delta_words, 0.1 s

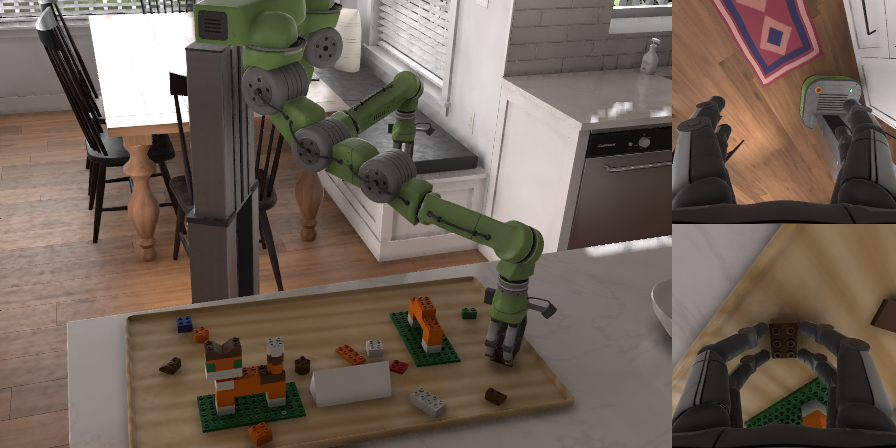R 381 949 1294, 2 100 -1, -48 0 -88, 33, tips 19 -24 146, 18 24 146, -18 24 146, -18 -25 146. L 231 909 2174, 0 100 0, -20 0 -98, 126, tips 18 74 147, 18 -74 147, -18 -74 147, -18 74 147. Base. Camera 982, 1 46 89, 100 -3 0

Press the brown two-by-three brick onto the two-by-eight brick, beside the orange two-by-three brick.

R right 1 down 7 tipaway 0 close 20t500507500i500493500m500494500r500510500 L tipaway 0
